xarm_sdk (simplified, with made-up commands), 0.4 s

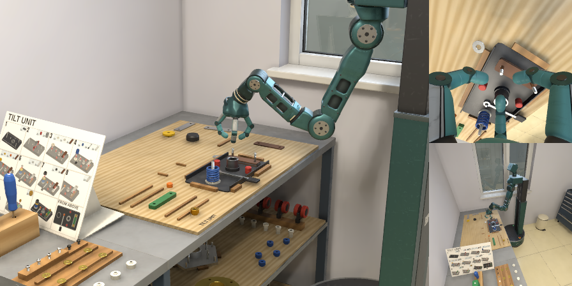R 487 140 872, 7 4 -100, -100 0 -7, 44, tips 0 -30 136, 26 15 137, -27 15 137. Base. Camera -613 2077 1629, 49 -81 -33, -85 -52 0
arm.set_servo_cartesian([487.2, 140.3, 872.5, -176.0, 2.5, -90.1])
arm.set_gripper_position(255)
arm.move_thumb(0.0, -30.1, 136.4)
arm.move_index(26.4, 15.3, 136.6)
arm.move_middle(-26.7, 15.4, 136.8)
base.move(0.0, 0.0, 0.0)

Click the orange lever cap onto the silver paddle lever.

arm.set_servo_cartesian([487.2, 140.3, 878.4, -176.2, 2.4, -90.0])
arm.set_gripper_position(271)
arm.move_thumb(0.0, -32.1, 138.4)
arm.move_index(28.4, 16.3, 138.6)
arm.move_middle(-27.7, 16.4, 138.8)
